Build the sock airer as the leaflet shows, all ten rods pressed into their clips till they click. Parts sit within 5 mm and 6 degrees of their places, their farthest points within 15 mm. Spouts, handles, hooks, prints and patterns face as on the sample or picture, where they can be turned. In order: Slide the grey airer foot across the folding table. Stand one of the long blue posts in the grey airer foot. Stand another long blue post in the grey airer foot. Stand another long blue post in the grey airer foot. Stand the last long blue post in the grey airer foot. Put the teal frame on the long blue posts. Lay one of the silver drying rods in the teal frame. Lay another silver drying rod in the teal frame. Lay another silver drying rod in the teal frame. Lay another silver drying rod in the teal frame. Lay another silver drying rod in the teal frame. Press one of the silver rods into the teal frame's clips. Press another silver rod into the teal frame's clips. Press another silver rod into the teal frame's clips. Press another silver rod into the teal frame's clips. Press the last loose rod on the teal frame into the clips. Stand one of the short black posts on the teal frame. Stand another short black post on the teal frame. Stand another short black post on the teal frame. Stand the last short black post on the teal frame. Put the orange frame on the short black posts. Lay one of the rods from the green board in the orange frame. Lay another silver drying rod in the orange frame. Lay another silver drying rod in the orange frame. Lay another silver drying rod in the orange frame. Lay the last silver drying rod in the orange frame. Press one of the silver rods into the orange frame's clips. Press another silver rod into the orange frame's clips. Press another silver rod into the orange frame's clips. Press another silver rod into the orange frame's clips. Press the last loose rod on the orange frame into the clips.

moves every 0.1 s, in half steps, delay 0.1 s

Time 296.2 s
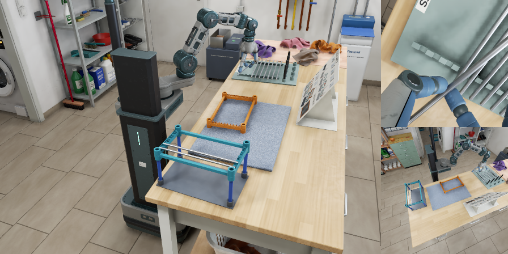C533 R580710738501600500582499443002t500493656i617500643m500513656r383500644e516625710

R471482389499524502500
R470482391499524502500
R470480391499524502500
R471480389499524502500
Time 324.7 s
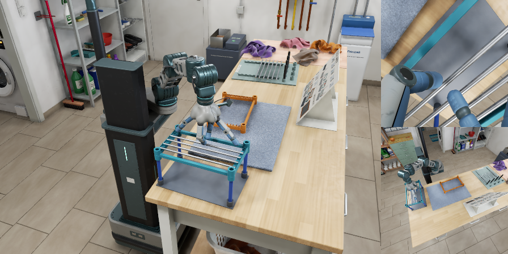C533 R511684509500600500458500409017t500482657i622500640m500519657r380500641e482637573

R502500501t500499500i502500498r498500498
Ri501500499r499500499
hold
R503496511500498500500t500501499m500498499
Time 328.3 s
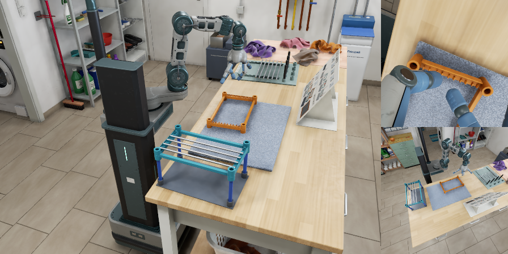C533 R557698675500600499576500435015t500483658i624500638m500516657r376500638e488618660

R526534604501476498500
R527534605501476498500
R526532604502476501500
R526534604502478501500
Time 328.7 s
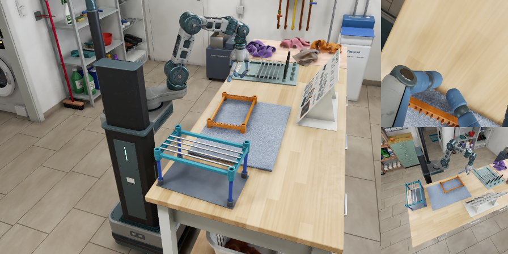C533 R564705697499600500586500450015t500483658i624500638m500516657r376500638e499622672

R526534604501478498500
R526534604501476498500
R526532600501476498500
R524530587501480498500
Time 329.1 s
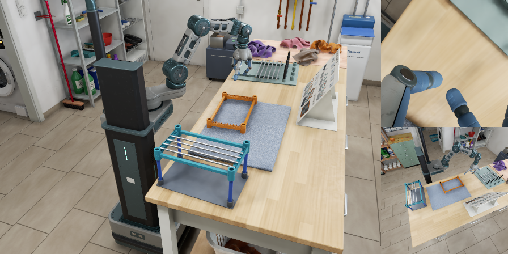C533 R570712718499600499594501465015t500483658i624500638m500516657r376500638e508631685

R519522568501486498500
R510512543501490498500
R504504516
R503500502
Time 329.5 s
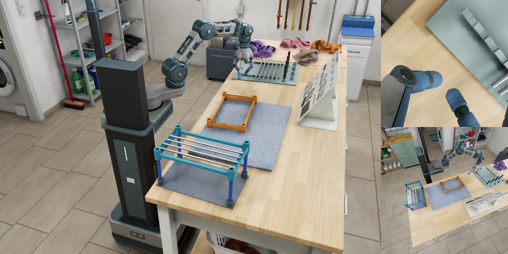C533 R572716729500600499596500473015t500483658i624500638m500516657r376500638e512637692

hold
R501500498
B501500501
B508500500
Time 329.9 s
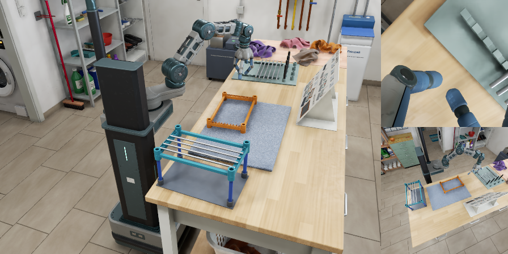C533 R573715729500600500596500473015t500483658i624500638m500516657r376500638e512636692

B521500499
B535500497
R501504505500500500500 B547500496
B555500495
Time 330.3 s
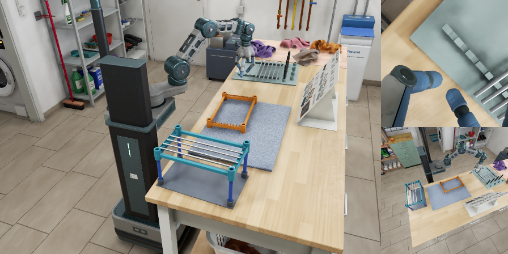C533 R578715741500600500596500472015t500483658i624500638m500516657r376500638e517636704

R500500500 B558500495
B556500495
B551500495
B542500496
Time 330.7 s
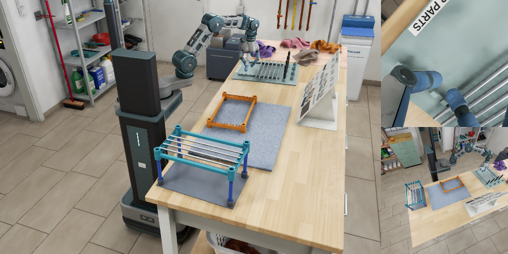C533 R588716762500600500596500471015t500483658i624500638m500516657r376500638e527636726

B529500497
B514500498
hold
hold
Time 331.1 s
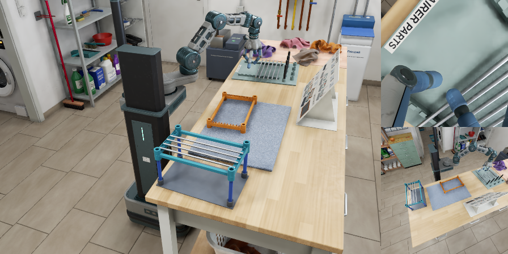C533 R592715768500600500595500470015t500483658i624500638m500516657r376500638e530636732

hold
hold
R522506506 B500500500
R545512510
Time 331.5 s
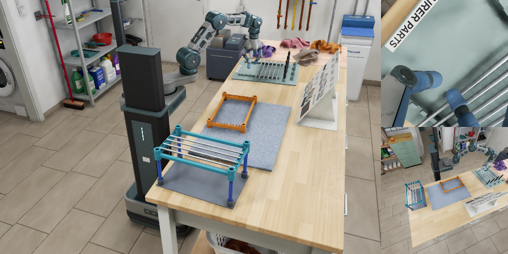C533 R593716768500600500595500470015t500483658i624500638m500516657r376500638e532638733

R556520511
R549522512
R530524508
R514526503
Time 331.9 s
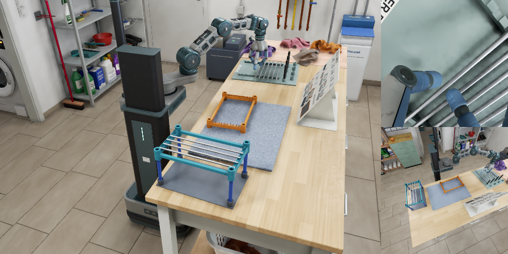C533 R603720770500600500595500470015t500483658i624500638m500516657r376500638e540649736

R504524500
R500522500
R497522501
R499518502
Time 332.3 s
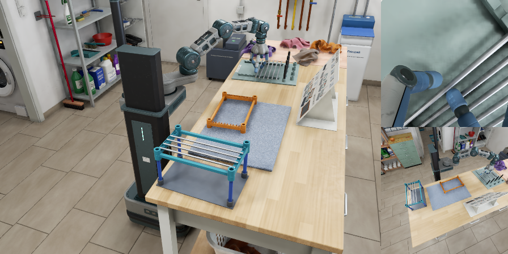C533 R603725770500600500595500470015t500483658i624500638m500516657r376500638e540650736

R497510501
R500506500
Rm500502501
R500502500
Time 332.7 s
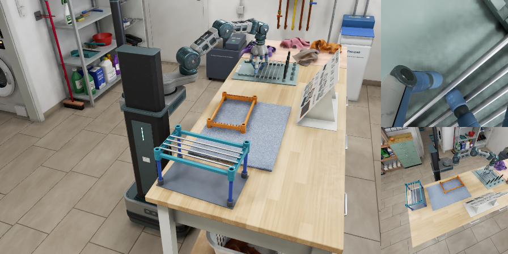C533 R603727770500600500595500470013t500483658i624500638m500515657r376500638e540650736

Rm500503501
hold
Rt500506500m500502501
Rm500501501
Rt500506500
Rt500506500
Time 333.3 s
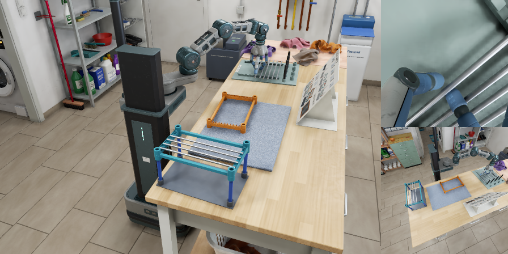C533 R603726770500600500595500470009t500488658i624500638m500516657r376500638e540650736

Rt500503499m500500501
Rt500505497i498500502m500493497r501500501
Rt500509493i493500506m500484491r504500504
Rt500514490m500477485r507500506
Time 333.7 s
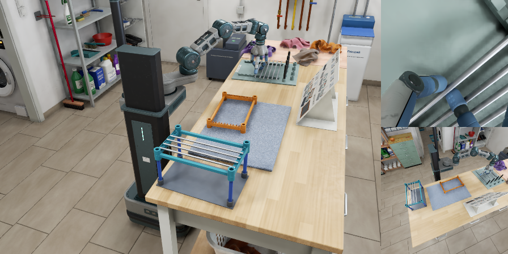C533 R603727770500600500595500470004t500492657i623500639m500515657r376500638e540650736

Rt500513492i493500505m500478486r507500506
Ri493500505r507500505
Ri493500505r507500505
Ri493500505r507500505
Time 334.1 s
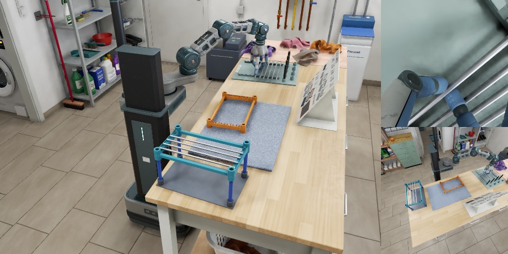C533 R603727770500600500595500470002t500493656i618500643m500513656r381500642e540650736

R500490500
R500476500i493500505r507500505
R499462495500502500500
R495456485500508500500
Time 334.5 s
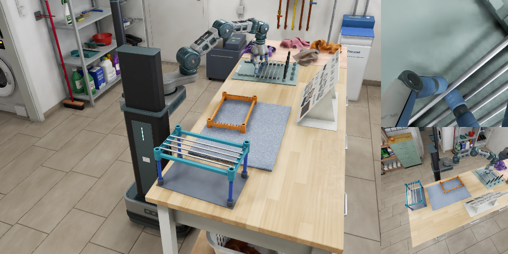C533 R603724770500600500595500470002t500492656i617500643m500513656r382500643e540649736

R489456464500514500500
R478462434500520500500
R471468410500524500500
R469474397500528500500
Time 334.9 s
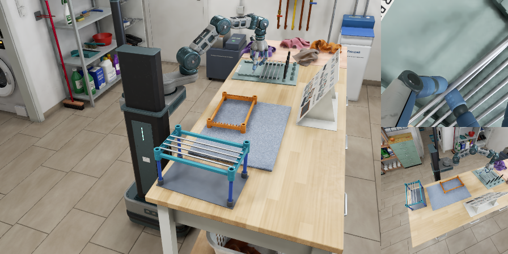C533 R600715760501600500591499459002t500492656i617500643m500513656r382500643e533637728

R468478394499528502500
R466480393499528502500
R465480392499528502500
R465480395499528502500e459464440
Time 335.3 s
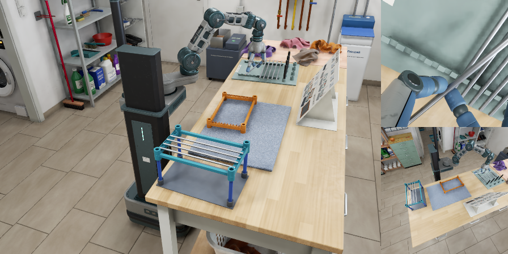C533 R592711738501600500581499441002t500492656i617500643m500513656r382500643e524626715

R467480396499528502500
R466480393499528502500
R466478393499528502500
R465478395499528502500
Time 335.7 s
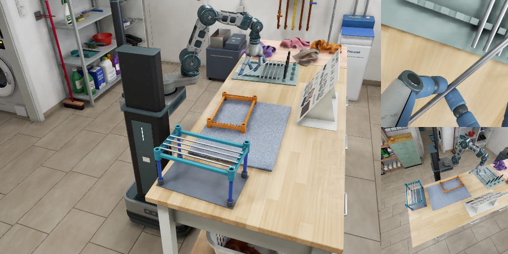C533 R584706716501600500567500426002t500492656i617500643m500513656r382500643e514620704

R466480393499530502500
R466480393499530502500t500512493m500478486r507500505
R467480396499528502500
R468480394500528500500
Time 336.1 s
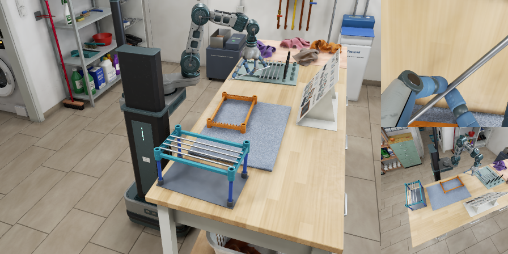C533 R576702694500600500550500413002t500492656i617500643m500513656r382500643e506618697

R466480393500528500500
R466478393499528502500
R467480396499528502500
R467480396499528502500e484498463
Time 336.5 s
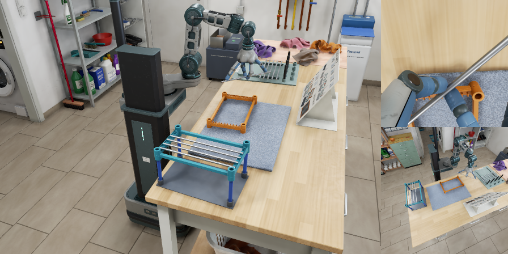C533 R569698672501600500531500405002t500492656i617500643m500513656r383500643e500617690

R466480393499528502500
R466478393500528500500
R467480396500528500500
R465480395499528502500
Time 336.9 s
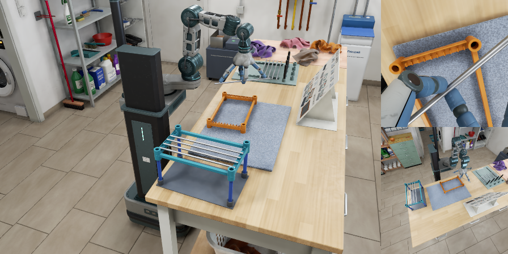C533 R561693650501600501511501401002t500492656i617500643m500513656r383500643e498617683

R466480393499528502500
R468480394498528499500
R468480394498530499500
R466480393499530502500
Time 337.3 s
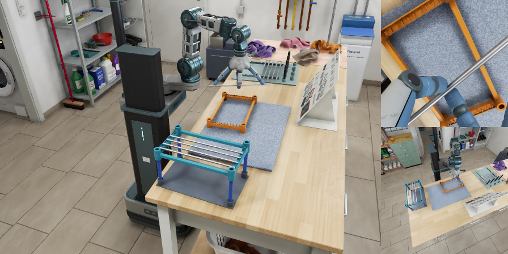C533 R553689627501600500491500400002t500492656i617500643m500513656r383500643e499617673

R466480393499528502500
R467480396500528500500t500511493m500477485
R466482398498528499500
R470484400498526499500
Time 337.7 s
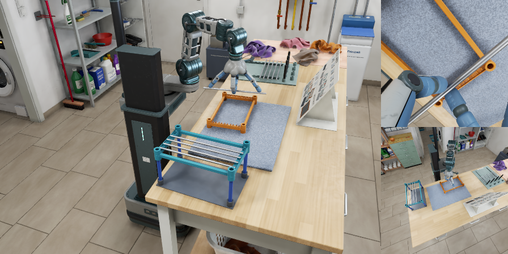C533 R545685605500600501470501405002t500492656i617500643m500513656r383500643e501619660

R474492416500522500500
R481506441500518500500
R489510466
R498506487498504499500
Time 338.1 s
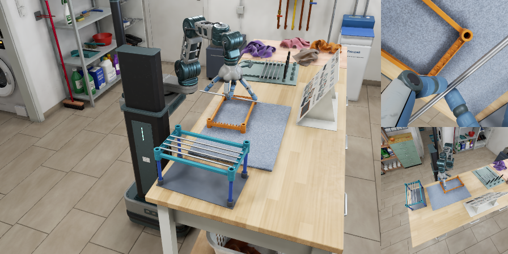C533 R540684590500600501456501410002t500492656i617500643m500513656r383500643e502621650

hold
R499500502
hold
hold
